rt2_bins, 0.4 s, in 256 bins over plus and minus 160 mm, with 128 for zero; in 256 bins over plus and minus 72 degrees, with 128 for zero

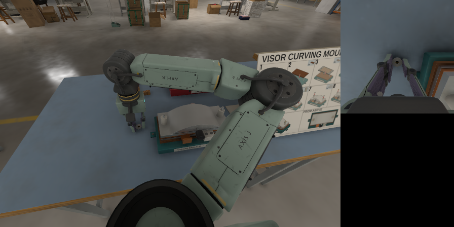R 564 58 871, 0 0 -100, 0 -100 0, 24. Base. Head -10 48. Camera 234 -14 1285, 66 -12 -74, -17 -98 0

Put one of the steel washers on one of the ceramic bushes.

0 128 128 131 128 128 128 225 128 128 128 128 128
